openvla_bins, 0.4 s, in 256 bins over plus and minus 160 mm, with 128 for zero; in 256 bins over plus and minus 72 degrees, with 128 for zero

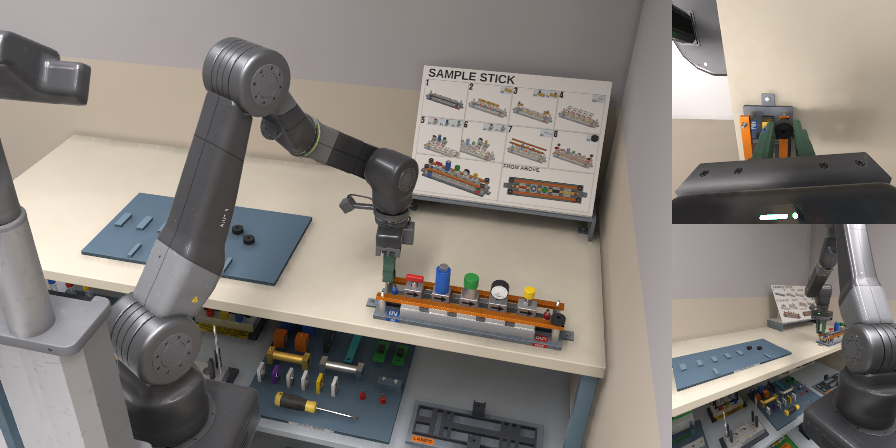R 107 95 1454, 1 84 54, 16 -53 83, 24. Base. Camera 933, -1 -84 -54

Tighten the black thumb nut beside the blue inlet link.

128 128 128 129 199 174 31 128 128 128
